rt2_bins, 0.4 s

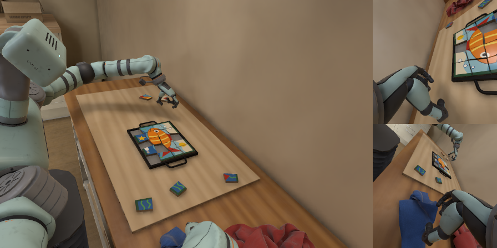R 399 -391 73, 0 0 -100, 50 87 0, 28, tips 13 11 91, 13 67 91, 5 36 62. L 654 241 76, -1 0 -100, -66 75 0, 29, tips 13 -10 91, 13 -68 93, 6 -37 62. Base. Camera 189 -632 627, 47 70 -54, 86 -50 10

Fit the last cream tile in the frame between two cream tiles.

0 183 163 120 129 127 131 169 128 128 128 128 128 128 128 128 128 139 158 120 128 129 210 150 129 128 128 128 128 128 128 128 128 128 128 128
